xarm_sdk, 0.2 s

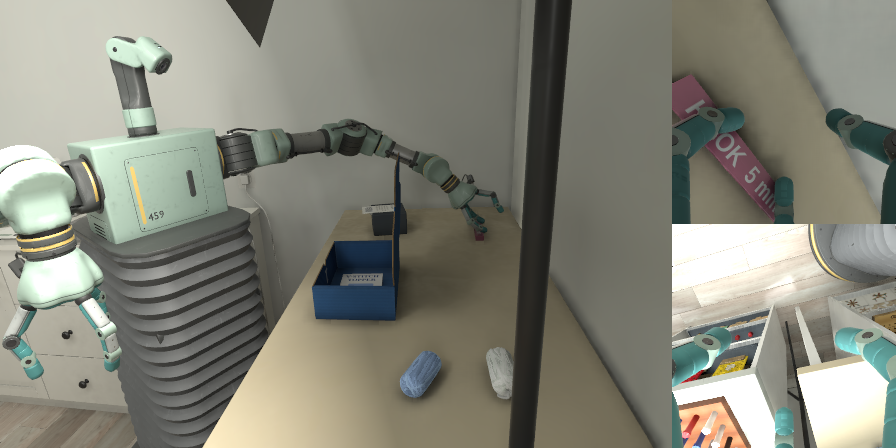R 401 -290 950, 0 0 -100, 20 98 0, 95, tips 0 -56 146, 48 27 146, -48 28 147. L 452 829 823, 59 36 -72, 61 38 69, 77, tips 0 47 146, 40 -22 147, -40 -23 147. Base. Camera 1016 -377 1273, -68 66 -32, 71 70 -9
right.set_servo_cartesian([401.5, -290.1, 950.4, -179.8, -0.2, 168.3])
right.set_gripper_position(569)
right.move_thumb(0.0, -56.0, 146.3)
right.move_index(47.7, 27.2, 146.4)
right.move_middle(-48.2, 28.1, 146.9)
left.set_servo_cartesian([452.0, 828.7, 823.1, 136.1, 0.2, 121.5])
left.set_gripper_position(460)
left.move_thumb(0.0, 47.0, 146.5)
left.move_index(40.3, -21.7, 146.6)
left.move_middle(-40.4, -23.2, 146.7)
base.move(0.0, 0.0, 0.0)

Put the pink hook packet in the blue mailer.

right.set_servo_cartesian([401.7, -289.9, 950.3, -179.9, -0.2, 168.3])
right.set_gripper_position(571)
right.move_index(47.9, 27.5, 146.4)
right.move_middle(-48.3, 28.1, 146.9)
left.set_servo_cartesian([425.2, 801.0, 818.8, 146.8, 0.0, 121.7])
left.set_gripper_position(480)
left.move_thumb(0.0, 47.2, 146.5)
left.move_index(41.0, -25.8, 146.7)
left.move_middle(-41.3, -25.9, 146.7)
